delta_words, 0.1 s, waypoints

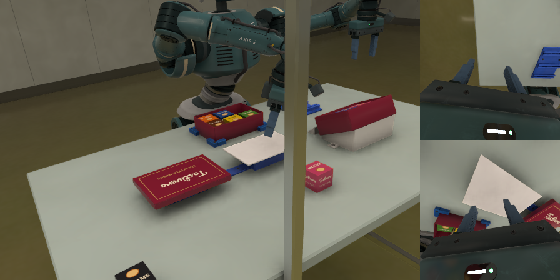R 130 382 883, -26 96 7, -27 -1 -96, 58. L 527 312 1309, 0 100 0, -94 0 -34, 66. Base. Camera 469, -3 42 91, 100 8 0

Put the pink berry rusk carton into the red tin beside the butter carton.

R right 21 near 42 tipnear 3 cw 11 tipright 7 L left 1 down 1 B501499500
